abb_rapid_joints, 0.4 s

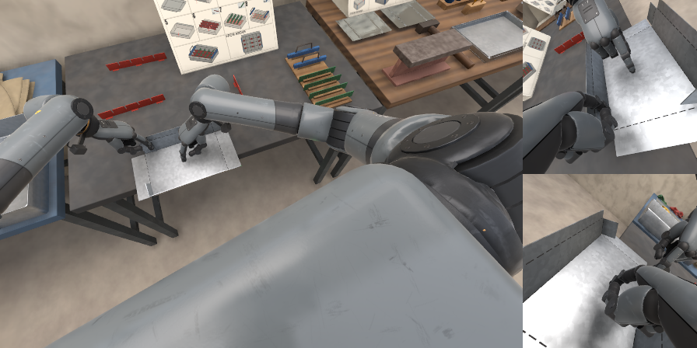R joints 32 31 -47 88 65 -63 -41, 535 -54 816, -1 -8 -100, 14 99 -8, 0, tips 35 77 94, 30 110 121, 6 40 65, -13 38 60. L joints 53 40 -63 73 85 -62 -44, 611 147 848, -6 24 -97, -19 95 25, 0, tips 35 -77 94, 30 -111 121, 6 -41 64, -13 -37 59. Torso joints 727. Base. Camera 97 -33 1459, 37 -21 -91, -50 -87 0
T_ROB_R: MoveAbsJ [32.4,30.9,-46.9,88.2,64.7,-63.0,-40.6], vmax, fine, tool0;
T_ROB_R: g_MoveTo 0.0;
T_ROB_R: Set_thumb [35.3,76.6,94.3];
T_ROB_R: Set_index [29.5,110.1,121.0];
T_ROB_R: Set_middle [5.6,40.1,64.5];
T_ROB_R: Set_ring [-13.0,37.7,59.6];
T_ROB_L: MoveAbsJ [53.4,40.1,-62.5,72.8,84.5,-61.7,-44.0], vmax, fine, tool0;
T_ROB_L: g_MoveTo 0.0;
T_ROB_L: Set_thumb [35.3,-77.0,94.4];
T_ROB_L: Set_index [29.6,-110.7,120.6];
T_ROB_L: Set_middle [5.6,-40.7,64.4];
T_ROB_L: Set_ring [-13.0,-37.4,59.4];
Set_torso [726.6];
Set_base [0.0,0.0,0.0];

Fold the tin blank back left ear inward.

T_ROB_R: MoveAbsJ [33.6,29.2,-50.0,85.5,61.2,-63.9,-38.4], vmax, fine, tool0;
T_ROB_R: Set_thumb [35.2,76.8,94.1];
T_ROB_R: Set_index [29.5,107.6,122.0];
T_ROB_R: Set_middle [5.6,40.0,65.1];
T_ROB_R: Set_ring [-12.9,37.3,60.2];
T_ROB_L: MoveAbsJ [51.3,43.7,-61.5,75.7,85.3,-61.9,-45.1], vmax, fine, tool0;
T_ROB_L: Set_thumb [35.4,-77.0,94.3];
T_ROB_L: Set_index [29.7,-111.0,120.5];
T_ROB_L: Set_middle [5.6,-40.7,64.3];
T_ROB_L: Set_ring [-12.9,-37.9,58.8];
Set_torso [725.4];
